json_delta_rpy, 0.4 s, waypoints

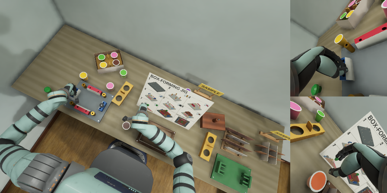R 424 67 115, -1 0 -100, 99 12 -1, 36, tips 12 15 105, 18 64 105, 4 64 105. L 345 499 62, 0 0 -100, -86 -51 0, 16, tips 19 -26 104, 17 -55 105, 3 -54 105. Base. Camera 232 49 964, 32 4 -95, 44 -89 11

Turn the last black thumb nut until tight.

{"right": {"position": {"x": -0.3, "y": 0.1, "z": 0.2}, "thumb": {"thumb_x": -0.2, "thumb_y": -0.5, "thumb_z": -0.4}, "index": {"index_x": 0.0, "index_y": -0.2, "index_z": 0.0}, "middle": {"middle_x": -0.2, "middle_y": 0.2, "middle_z": 0.0}}, "left": {"position": {"x": 0.1, "y": -0.1, "z": 0.2}, "rotation": {"roll": -0.2, "pitch": -0.1, "yaw": -29.3}, "grip": 0.00, "thumb": {"thumb_x": -7.1, "thumb_y": -23.1, "thumb_z": -10.1}, "index": {"index_x": 0.2, "index_y": 17.0, "index_z": -6.0}, "middle": {"middle_x": 0.9, "middle_y": 7.4, "middle_z": -2.7}}}
